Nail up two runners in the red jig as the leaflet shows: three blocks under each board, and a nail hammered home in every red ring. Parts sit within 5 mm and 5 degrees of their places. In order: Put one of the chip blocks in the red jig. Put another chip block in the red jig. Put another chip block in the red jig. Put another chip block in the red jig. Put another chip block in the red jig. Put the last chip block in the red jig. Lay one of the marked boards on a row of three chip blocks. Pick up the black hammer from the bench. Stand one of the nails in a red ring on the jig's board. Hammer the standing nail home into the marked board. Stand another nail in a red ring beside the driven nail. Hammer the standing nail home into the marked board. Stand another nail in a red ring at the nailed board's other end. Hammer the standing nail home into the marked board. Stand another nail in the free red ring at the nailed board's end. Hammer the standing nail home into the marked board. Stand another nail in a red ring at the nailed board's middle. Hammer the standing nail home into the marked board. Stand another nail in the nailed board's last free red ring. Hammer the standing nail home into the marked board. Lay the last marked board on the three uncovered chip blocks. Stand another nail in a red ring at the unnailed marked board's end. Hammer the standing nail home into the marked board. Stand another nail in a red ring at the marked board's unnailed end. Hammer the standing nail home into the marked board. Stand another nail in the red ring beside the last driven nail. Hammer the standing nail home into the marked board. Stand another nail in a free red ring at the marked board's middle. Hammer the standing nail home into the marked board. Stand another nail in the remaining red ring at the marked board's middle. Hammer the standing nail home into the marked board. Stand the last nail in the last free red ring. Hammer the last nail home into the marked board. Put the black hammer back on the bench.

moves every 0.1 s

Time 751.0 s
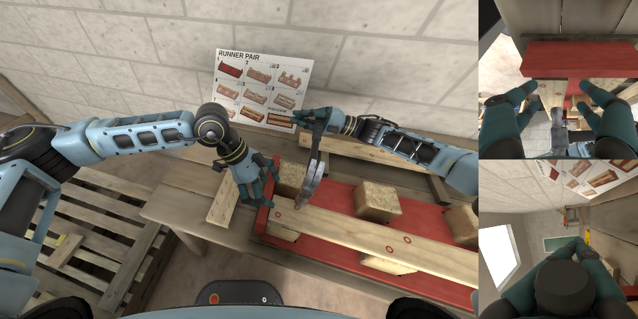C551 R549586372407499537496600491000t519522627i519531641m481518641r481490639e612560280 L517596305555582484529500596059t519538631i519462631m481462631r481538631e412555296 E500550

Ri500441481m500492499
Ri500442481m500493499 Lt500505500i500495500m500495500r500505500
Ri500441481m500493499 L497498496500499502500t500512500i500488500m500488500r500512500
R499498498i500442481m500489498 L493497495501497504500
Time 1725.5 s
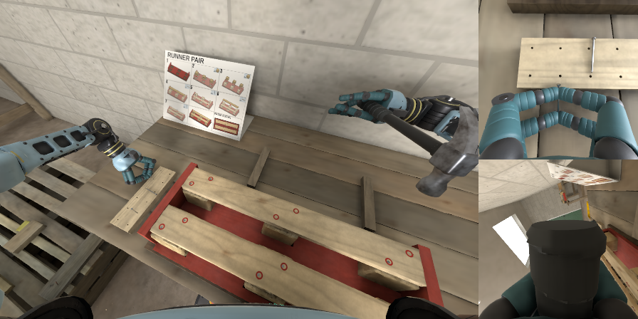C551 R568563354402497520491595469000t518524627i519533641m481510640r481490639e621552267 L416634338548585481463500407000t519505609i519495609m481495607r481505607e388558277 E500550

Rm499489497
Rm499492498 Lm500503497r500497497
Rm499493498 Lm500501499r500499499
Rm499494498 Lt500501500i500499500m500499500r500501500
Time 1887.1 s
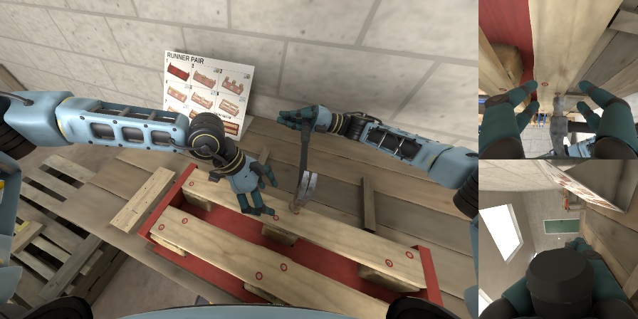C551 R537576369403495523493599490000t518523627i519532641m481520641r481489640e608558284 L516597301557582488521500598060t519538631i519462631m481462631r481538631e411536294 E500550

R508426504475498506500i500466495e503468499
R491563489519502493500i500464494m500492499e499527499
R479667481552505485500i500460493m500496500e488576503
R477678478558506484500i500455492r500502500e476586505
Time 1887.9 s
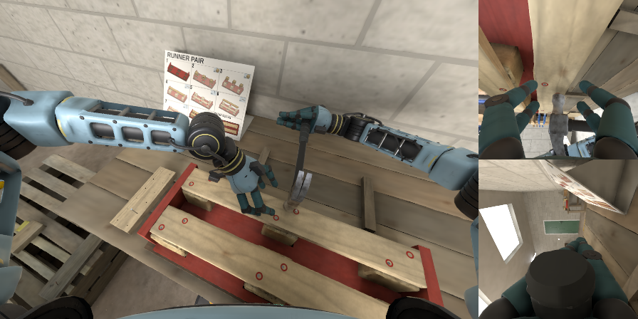C551 R537576369403495524493599491000t519524626i519534641m481522641r481489640e609558284 L516597301557582488521500598060t519538631i519462631m481462631r481538631e411536294 E500550

R508426504473497506500i500469497m500493499r500499500e502467500
R490562490518502494500i500467496m500493499e498527500
R478666481552505485500t500531464i500463496m500494499e488578504
R478678478559506484500i500457495m500495499e476587504
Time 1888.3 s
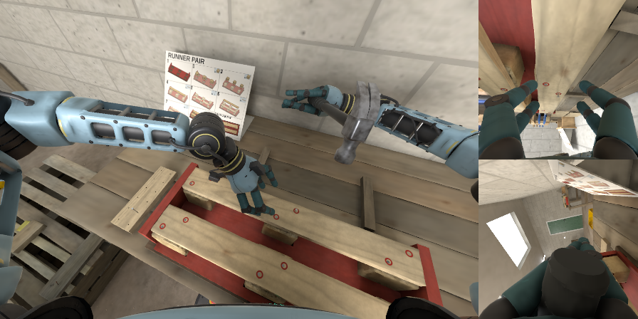C551 R537577369403496523493599491000t519526625i519539641m481513640r481488640e609559285 L516597302557582488521500598060t519538631i519462631m481462631r481538631e412536295 E500550

R491567488523503493500i500454493m500498500e492534501
R506431503477499505500t500529466i500451492m500496499e513465495
R519333513449496513500i500447491r500506499e520421496 Le499501500
R522319515444495515500i500445489m500499500r500504499e507420500
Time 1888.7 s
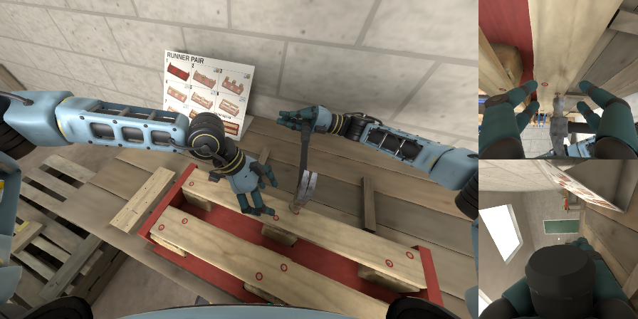C551 R537576369403495524493599490000t519525626i519536641m481520641r481487640e609558283 L516597301557582488521500598060t519538631i519462631m481462631r481538631e411536294 E500550

R508426504475498506500i500457493m500493499r500501500e502467501
R490563490518502494500i500455492m500495499r500502499e498527500
R478667481552505485500i500452491m500492499e488576504
R477678478559506484500t499530465i500448489m500496499r500501500e476586504
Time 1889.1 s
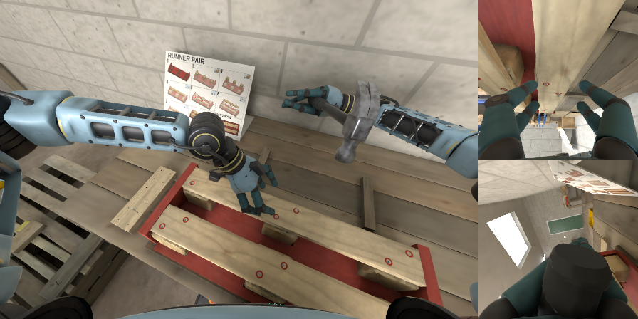C551 R537577369403496523493599490000t519525625i519537641m481512640r481489640e608558285 L516597302557582488521500598060t519538631i519462631m481462631r481538631e412536295 E500550

R490567488523503493500i500445488m500498500r500501500e492533500
R505445502481500503500i500443486e512472495
R513418508471498504500i500440484m500501500e515456497
R511463506481499500500m500501500e503477504
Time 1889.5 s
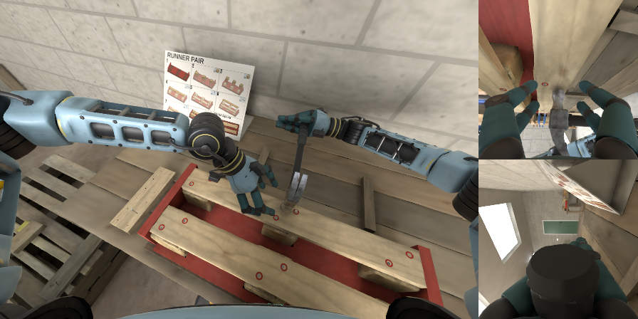C551 R537583368403496525496600498000t518524626i519534641m481519641r481489640e609561283 L516597301557582488521500598060t519538631i519462631m481462631r481538631e412536294 E500550

R505503504i500441483m500495499e495496506
R501510503496500498500m500496499
Rt500532464i500440482m500492499
Rm500487498
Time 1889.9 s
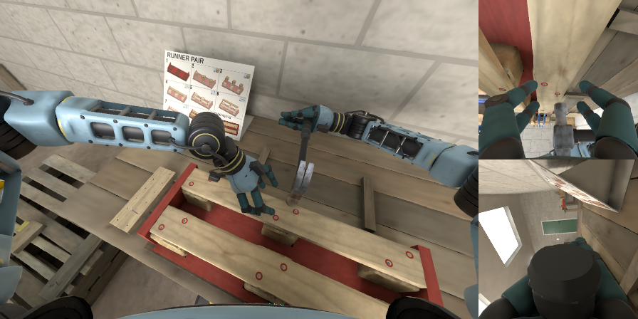C551 R538585369403499524498600493000t518524626i519534641m481519641r481490640e607561284 L516597301556582488521500598060t519538631i519462631m481462631r481538631e411536294 E500550

Rm500486498
R499489496494500501500m500485497
R498450490488500506500m500488498
R496423484487499509500m500487497
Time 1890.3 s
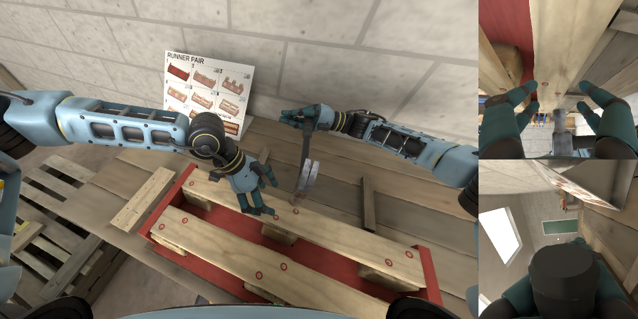C551 R538581368403498524496600491000t518523627i519533641m481515640r481490640e609559283 L516597301556582488521500598060t519538631i519462631m481462631r481538631e411536294 E500550

R491487490507500503500e503502496
R488580500531502493500m500487497e475543518
R490607506533503491500t501532464m500490497e468551522
R495557504516502495500m500495499
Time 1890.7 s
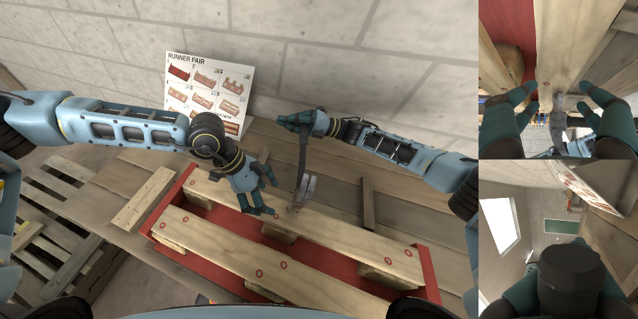C551 R535591368403493524497599515000t518523627i519533641m481504638r481490640e606566285 L516597302556582488521500598060t519538631i519462631m481462631r481538631e412536295 E500550

R502450495482499504500m500499500
R507386487463497509500m500505502
R503450493486499503500t500532464e512476494
R495557502518501494500t500533463m500497500e479528515
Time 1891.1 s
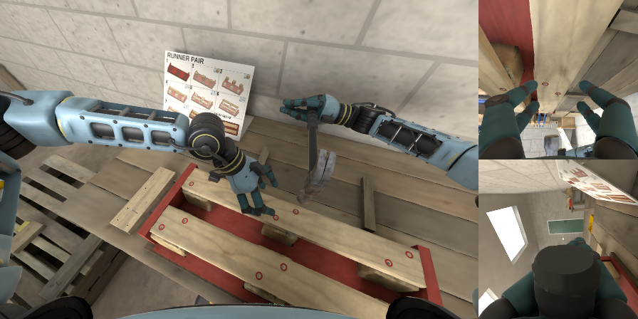C551 R537571366403493524491599494000t519523627i519533641m481512640r481489640e612557281 L516597301557582488521500598060t519538631i519462631m481462631r481538631e411536295 E500550

R492600508528502491500e468547522
R495556506516501495500m500501500e482527510
R502449496483500504500m500502500e516474491
R506385488464498509500e531445480
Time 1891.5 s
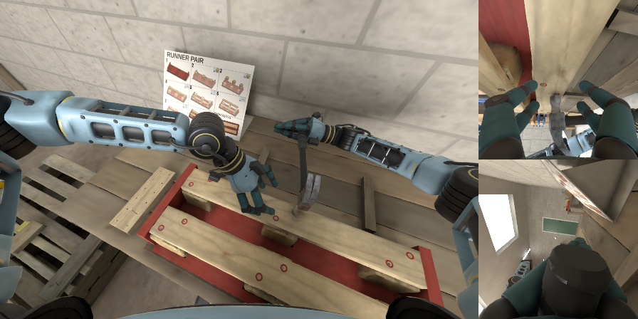C551 R535591367403494523496599511000t519523627i519533641m481511640r481489640e606565284 L516597301556582488521500598060t519538631i519462631m481462631r481538631e411536293 E500550

R502449492486500504500e514476491
R495556502518502495500m500493499e480530512
R492600508529503491500m500493499e469549519
R496557506516502495500m500497499e482528511
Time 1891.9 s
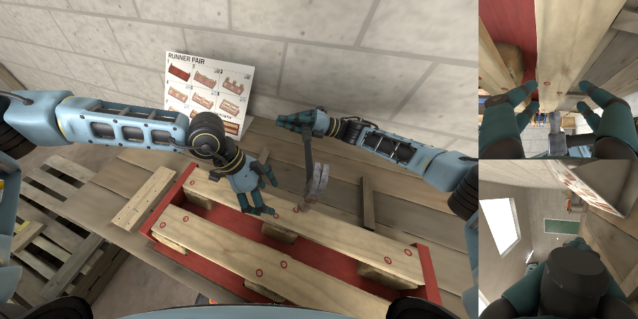C551 R536591368403493524497599514000t519523627i519533641m481513640r481489640e605566286 L516597302556582488521500598060t519538631i519462631m481462631r481538631e412536295 E500550

R502450496483499504500e515474492
R506385488464498509500t499533463m500499500e531445481
R502449492486500503500e514476492
R495556502518502495500m500495500e480530512
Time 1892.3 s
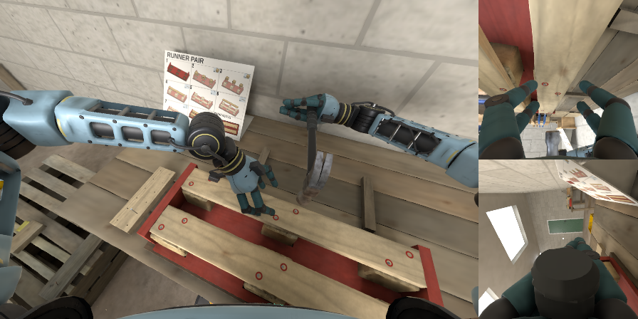C551 R537571366403493524491599494000t518523627i519533641m481516641r481490640e611556282 L516597301557582488521500598060t519538631i519462631m481462631r481538631e411536295 E500550

R493599508528503491500t500532463m500492499e469549520
R495556506516502495500m500497499e482528511
R502449496484499504500t500532464m500499500e516474490
R506385487464498509500t500532463e532445479
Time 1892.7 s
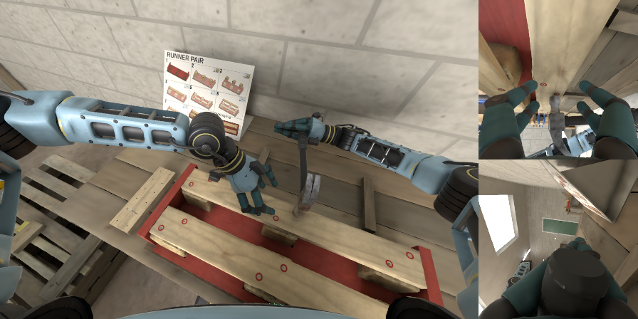C551 R535591367403494524496599511000t518523627i519533641m481511640r481489640e606565284 L516597301556582488521500598060t519538631i519462631m481462631r481538631e411536293 E500550

R502449492486500504500m500502500e514477492
R494556502517502495500i500455490e480529512
R492600508528503491500i500452489m500494499
R496556506516502495500i500449487
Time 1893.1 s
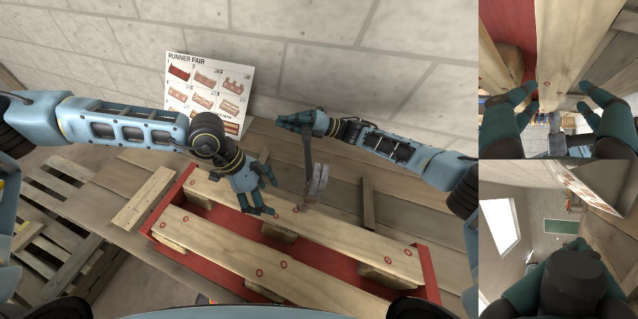C551 R536586369403494524496600509000t518524626i519534641m481514640r481489640e605566287 L516597302557582488521499598060t519538631i519462631m481462631r481538631e412536296 E500550

R503449496484499504500i500446486
R506385487464497509500i500443484m500498500e531444480
R502448492486499503500i500442483e513475493
R495555502518502495500i500458492m500494499e480528512
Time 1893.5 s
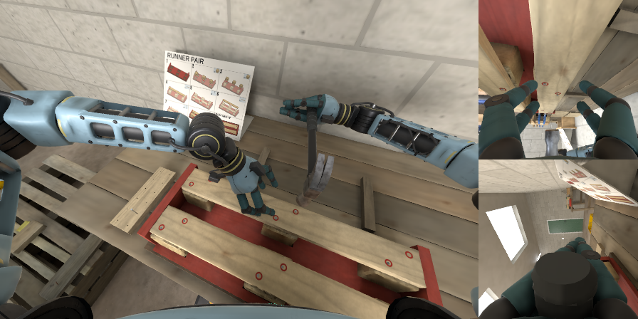C551 R537572367403493524491599495000t518524627i519533641m481516641r481490640e611557282 L516597301557582488521500598060t519538631i519462631m481462631r481538631e411536295 E500550

R493600508528503491500i500455491m500493499e469549519
R496556506516502496500i500452490m500498500e482528511
R502449497483500504500i500449488e516474492
R506384489464498509500i500446487e532444479
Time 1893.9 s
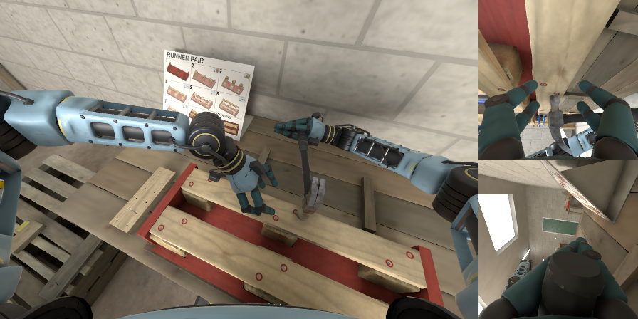C551 R536591368403494523496599511000t518524626i519535641m481511640r481490640e605565284 L516597301556582488521500598060t519538631i519462631m481462631r481538631e411536293 E500550

R502447494486500503500i500444485m500497499e514476492
R493555502517503495500i500442484m500491498e481529511
R492599507528503491500i500442483m500493499e469550519
R496556505515502496500m500499500e482528510
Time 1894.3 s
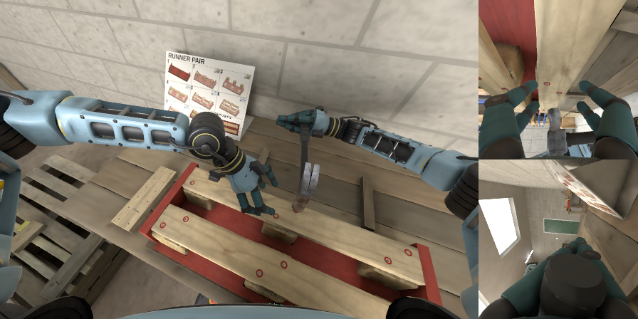C551 R536592369403494524497599514000t518524626i519534641m481510639r481489640e605566287 L516597302557582488521500598060t519538631i519462631m481462631r481538631e412536295 E500550

R503448496483499505500i500441482e516474491
R507384488464497509500e531443481
R503448492486499503500t500532464i500441482m500498499e514475492
R495555502517501495500i500464494m500490498e478529514
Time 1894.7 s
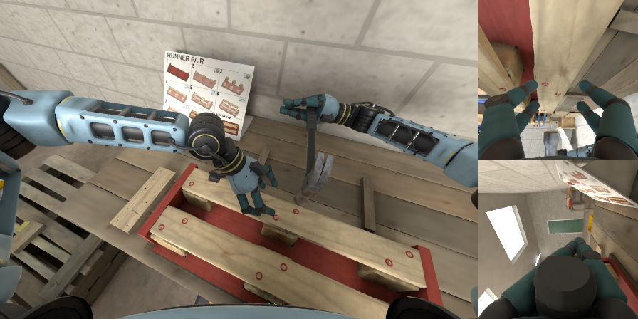C551 R537572367403493524491600495000t518523627i519533641m481515641r481490640e611557282 L516597301557582488521500598060t519538631i519462631m481462631r481538631e411536295 E500550

R492600507528502491500m500494499e468550519
R495556506515502495500i500461494m500499500e482527511
R502448497483500504500i500456493e517473491
R506384488464498509500t501530464i500452492e533443479
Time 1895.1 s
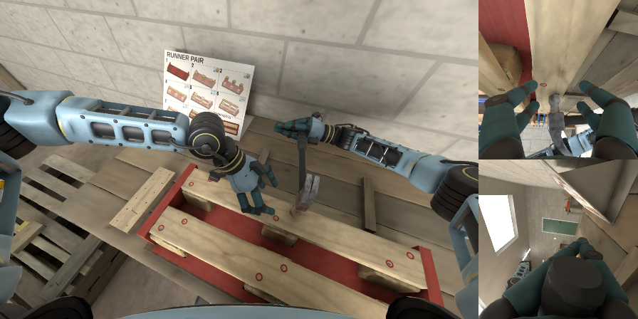C551 R536591368403494524496599510000t518526625i519537641m481510640r481489640e605565285 L516597301556582488521500598060t519538631i519462631m481462631r481538631e411536293 E500550

R503448491487500504500i500449490e515476491
R495555501518502495500i500448489m500494499e480530511
R493600508528503491500i500445487m500493499e468550519
R495564506516501494500i500442486m500498499e478532512
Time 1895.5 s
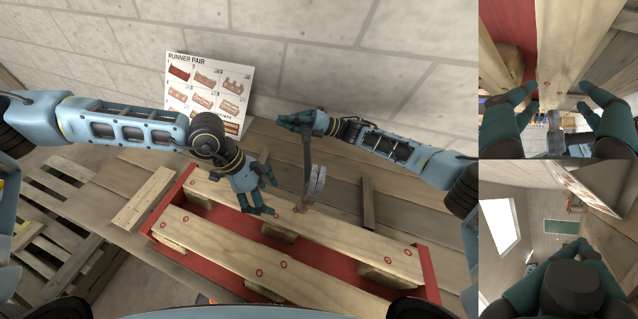C551 R536592369403494524497599514000t519525625i519536641m481512640r481489640e604567287 L516597302557582488521500598060t519538631i519462631m481462631r481538631e412536295 E500550

R502497497489500499500i500441485e506492496
R507459488472500500500t500531464i500441484
R507457488473500500500i500440484
Ri500440483m500501501
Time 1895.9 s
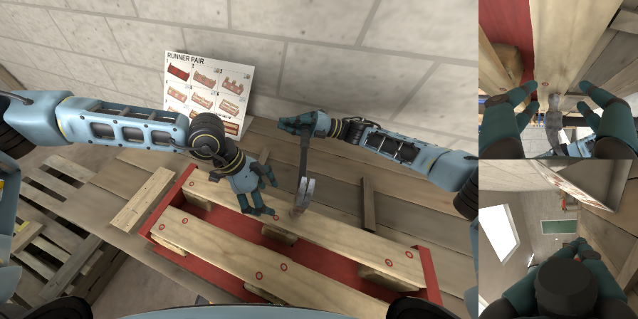C551 R538587367403499524498600495000t519524626i519534641m481516640r481490640e609561283 L516597301557582488521500598060t519538631i519462631m481462631r481538631e412536294 E500550

hold
Rt499531464i500440482
Rm500493499
R499497498i500441482m500491499
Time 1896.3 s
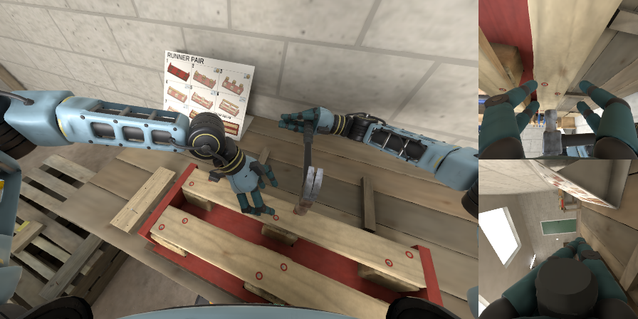C551 R538586367403500524498600492000t519524626i519534641m481521641r481490640e609560283 L516597301556582488521500598060t519538631i519462631m481462631r481538631e412536294 E500550

Rt500532463m500488499
R499497498493500500500m500487498
R499497498m500485498
R498497498493500500500i500441482m500485498
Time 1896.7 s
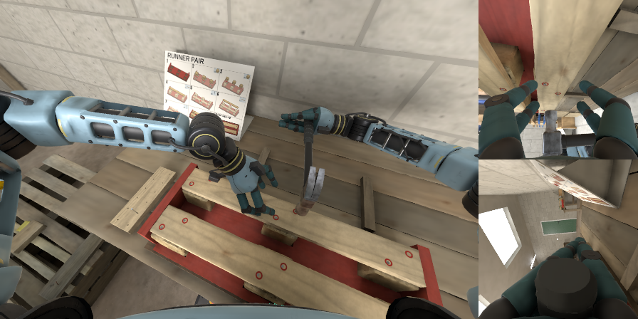C551 R538585367403500524498600491000t518524627i519533641m481518641r481490640e609560283 L516597301556582488521500598060t519538631i519462631m481462631r481538631e412536294 E500550

R498497498493500500500m500485497
Rm500481496
Rm500481495
hold
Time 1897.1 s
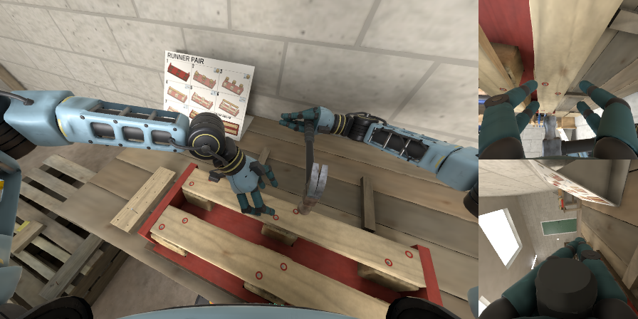C551 R538585367403500524498599490000t518524627i519533641m481511640r481490640e609560283 L516597301556582488521500598060t519538631i519462631m481462631r481538631e412536294 E500550

R499490502495500501500m500486496
R499476507496500503500
R504433514483499507500e496476509
R512373519459497512500m500491498e494448509
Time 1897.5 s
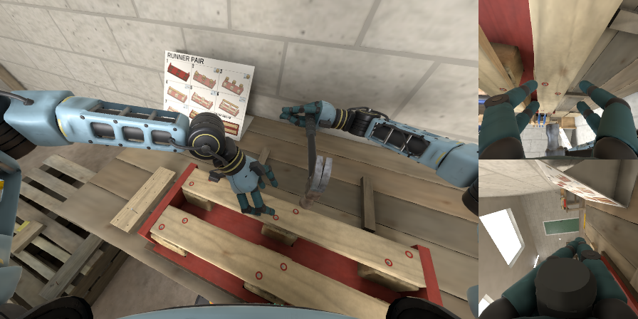C551 R538577369403497524494599488000t518523627i519533641m481508639r481490640e609558284 L516597301556582488521500598060t519538631i519462631m481462631r481538631e411536294 E500550

R510397512463497510500e496455505
R496506496497500499500e498501502 Le501501501
R482628483536504488500e494556502
R476693479560506482500m500502500e478591506
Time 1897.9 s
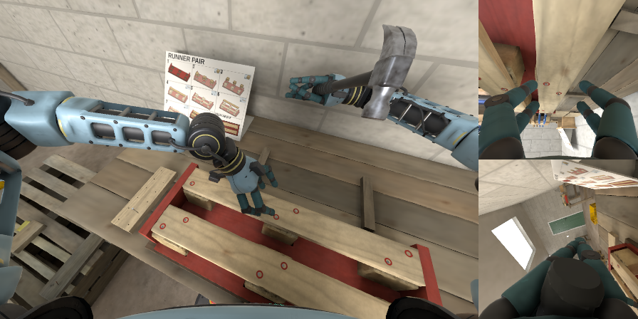C551 R539569371403497522491597478000t518524627i519533641m481501637r481488640e608555286 L516597302557582488521500598060t519538631i519462631m481462631r481538631e412536295 E500550

R483634483543505487500m500507502e481565504
R499499496498501500500m500504501e503499498
R514374509457497510500m500504501e520438495
R523310517438495516500m500502500e513412500
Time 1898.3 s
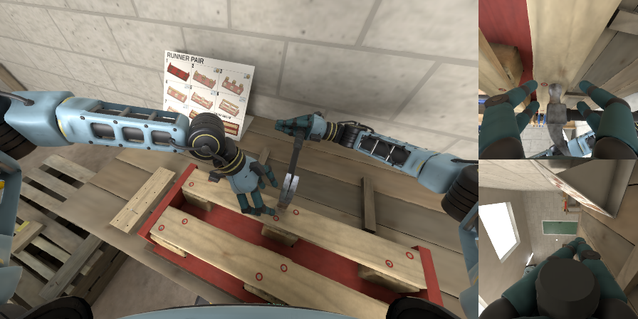C551 R537585369403497525496600496000t518523627i519532641m481520641r481489640e607562284 L516597301557582488521500598060t519538631i519462631m481462631r481538631e412536294 E500550

R516365510453496512500i500455490m500494499e503441503
R499498496495499500500i500460492m500490499e499499500
R482626484537503488500i500457491m500490498e494556502
R476691478561505483500i500452490m500494499e478590505
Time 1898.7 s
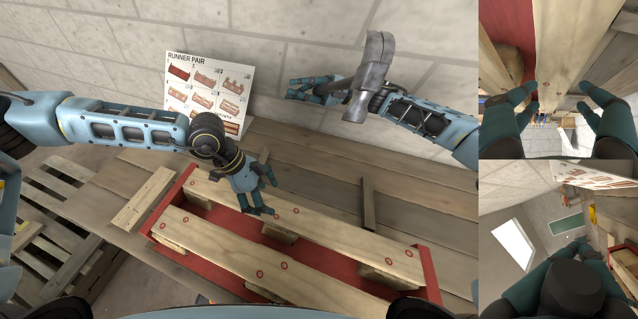C551 R539569371403497523492597477000t518525626i519536641m481512640r481489640e609555285 L516597302557582488521500598060t519538631i519462631m481462631r481538631e412536295 E500550

R483632482543504488500i500448489m500498499e480565505
R499498496499501500500i500446487e502499499
R513373510459498509500i500443486e520439497
R522309517439496515500i500441484e514410499
